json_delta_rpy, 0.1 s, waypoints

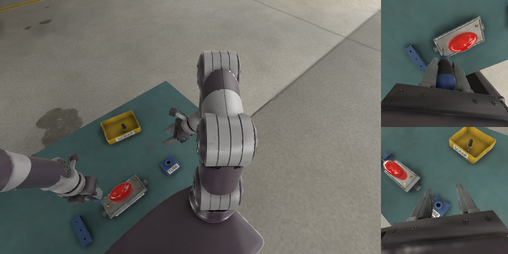R 385 -257 179, 51 52 -69, 72 -70 1, 50. L 356 84 192, 2 -4 -100, -58 -81 3, 30. Base. Camera -5 -50 862, 43 -38 -82, -66 -75 0

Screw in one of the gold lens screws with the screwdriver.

{"right": {"position": {"x": 0.6, "y": 0.2, "z": -0.3}, "rotation": {"roll": -0.1, "pitch": -0.1, "yaw": 0.6}}, "left": {"position": {"x": -0.1, "y": 0.2, "z": -2.1}, "rotation": {"roll": 0.0, "pitch": -0.2, "yaw": -0.3}, "grip": 0.22}, "base": {"forward": 0.5, "left": -0.4, "turn_left": 0.0}}
